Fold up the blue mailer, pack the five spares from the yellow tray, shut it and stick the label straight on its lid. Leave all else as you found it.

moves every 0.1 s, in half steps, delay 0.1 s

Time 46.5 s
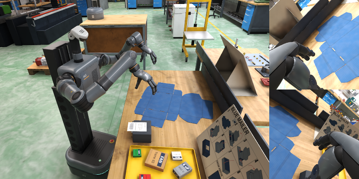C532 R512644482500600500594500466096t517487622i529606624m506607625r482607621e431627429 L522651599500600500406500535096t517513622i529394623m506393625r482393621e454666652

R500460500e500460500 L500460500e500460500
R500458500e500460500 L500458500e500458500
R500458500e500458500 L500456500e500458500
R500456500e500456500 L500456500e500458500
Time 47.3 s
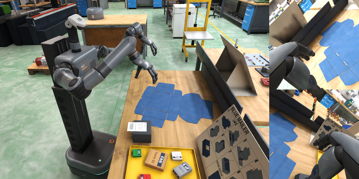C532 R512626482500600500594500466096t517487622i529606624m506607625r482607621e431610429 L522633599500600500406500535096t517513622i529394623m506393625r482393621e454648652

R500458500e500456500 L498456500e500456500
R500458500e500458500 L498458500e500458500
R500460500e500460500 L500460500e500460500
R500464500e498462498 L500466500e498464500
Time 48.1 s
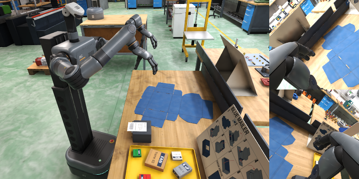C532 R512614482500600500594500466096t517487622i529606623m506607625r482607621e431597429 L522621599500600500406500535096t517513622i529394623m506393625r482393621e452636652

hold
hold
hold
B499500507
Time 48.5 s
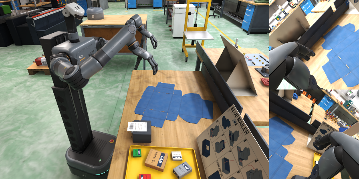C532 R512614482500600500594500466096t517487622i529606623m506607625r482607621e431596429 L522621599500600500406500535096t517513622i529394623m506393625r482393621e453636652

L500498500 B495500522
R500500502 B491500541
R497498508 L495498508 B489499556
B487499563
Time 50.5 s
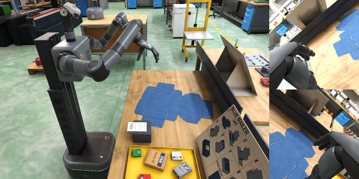C532 R516615520498600501600502493096t517487622i529606623m506607625r482607621e453597446 L495621635500600500400500509096t517513622i529394623m506393625r482393621e414636668

R486530527517490511500e496514494
R482538535523488516500e496518494
R475540542529486520500e496528494
R467542550536486524500e495534492
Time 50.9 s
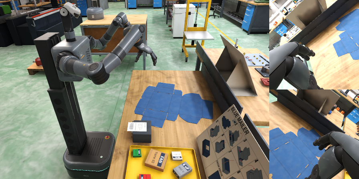C532 R511622528486598517599513503096t517487622i529606623m506607625r482607621e452602445 L495621635500600500400500509096t517513622i529394623m506393625r482393621e414635668

R462540556542488527500e493538491
R460534559550490531500e489546489
R460522565560496536500e487550489
R467500572571506541500e485550489 L500500498
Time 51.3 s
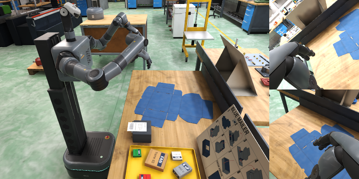C532 R502628542464580548593532518096t517487622i529606623m506607625r482607621e450611443 L495621635500600500400500509096t517513622i529394623m506393625r482393621e414635668

R483474575581522548500e484556493
R507442571589536554500e488556501
R532418560592546564500e491554507
R559400542595554577500e497554516
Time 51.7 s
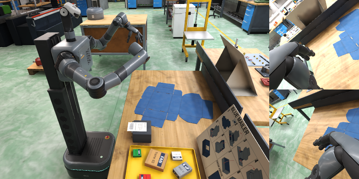C532 R502616559460519590581553525096t517487622i529606623m506607625r482607621e448622443 L495621635500600500400500509096t517513622i529394623m506393625r482393621e414635668

R581398517598556587500e499552520
R597408488602554595500e497552522
R611430459605552603500
R621460432609548610500
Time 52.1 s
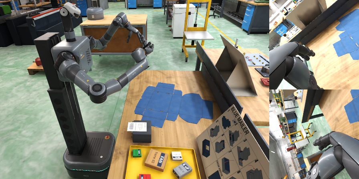C532 R524594557512441580547574547096t517487622i529606623m506607625r482607621e447632448 L495621635500600500400500509096t517513622i529394623m506393625r482393621e414635668

R624498412611544610500
R619538400613542610500
R607578393615542608500
R587614396615542604500e486550529
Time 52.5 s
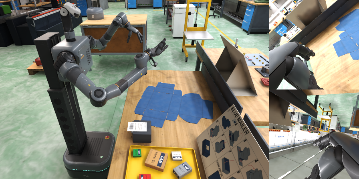C532 R552600535581443511517541589096t517487622i529606623m506607625r482607621e445643454 L495621635500600500400500509096t517513622i529394623m506393625r482393621e414635668

R562646406616546600500e486546529
R537664420612548596500e484544531
R513678433606552591500e482542531
R488674445599556583500e482538529 L500500502
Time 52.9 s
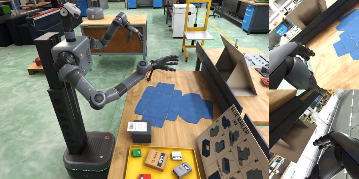C532 R562636515590523463541483590096t517487622i529606623m506607625r482607621e442653460 L495621635500600500400500509096t517513622i529394623m506393625r482393621e414635668

R469660450591560576500e482534527
R458636445580564567500e482528523
R452610437570566559500e481524517
R453582427561566548500e483520511
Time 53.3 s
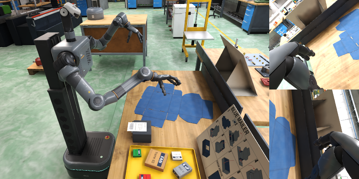C532 R553669503544583465585473544096t517487622i529606623m506607625r482607621e437659464 L495621635500600500400500509096t517513622i529394623m506393625r482393621e414635668

R453560417551564542500e484516505
R453544417544560537500e486514503
R455534423536554530500e486512503
R458526435530548526500e488508501
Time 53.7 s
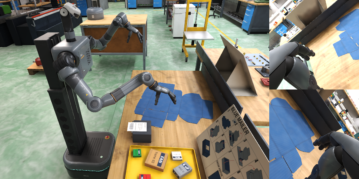C532 R542680487507599486600492496096t517487622i529606623m506607625r482607621e434663465 L495621635500600500400500509096t517513622i529394623m506393625r482393621e414636668

R463520447525540522500
R470516462519530517500
R476512472513522513500
R483508483507514509500
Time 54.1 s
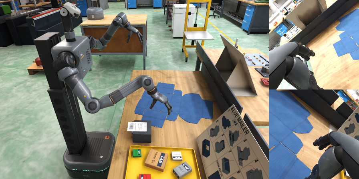C532 R535684478492600502596508472096t517487622i529606623m506607625r482607621e432664465 L495621635500600500400500509096t517513622i529394623m506393625r482393621e414635668

R493502491502506504500
R498500498500502502500
hold
hold
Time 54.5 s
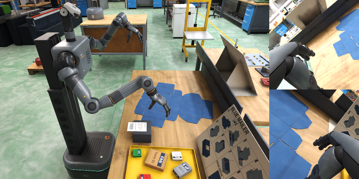C532 R533685477490599503595511469096t517487622i529606623m506607625r482607621e432664466 L495621635500600500400500509096t517513622i529394623m506393625r482393621e414635668

hold
L508504499498500500500
L524512498492502501500e512508495
L542522495486502503500e525514490
L561532492484502503500e533518484
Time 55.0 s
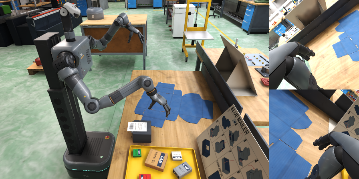C532 R533684477490599503595510470096t517487622i529606623m506607625r482607621e432664466 L500623634499600494400499510096t517513622i529394623m506393625r482393621e417637667

L577544485482502503500e542520479
R500500498 L590556476480504503500e548522473
L601568465478504505500e556522468
L609580453480504507500e565520460
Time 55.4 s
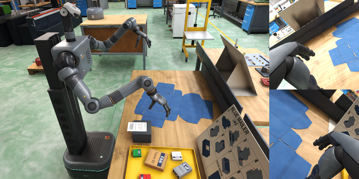C532 R533684477490599503595510470096t517487622i529606623m506607625r482607621e432664465 L518635629495598479401497513096t517513622i529394623m506393625r482393621e428641661

L612590439485506507500
L611598427492508505500
L604602417496508504500e572508445
L594602412502508504500e570500445
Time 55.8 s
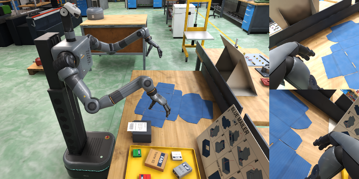C532 R534685477490599503595510470096t517487622i529606623m506607625r482607621e431664465 L541655613487595472402492519096t517513622i529394623m506393625r482393621e443643650

L586598414510508503500e568492442
R500498502 L575590421514510499500e562486442
L565580428518510495500e554484443
R500500500 L556566442522508493500e548482447
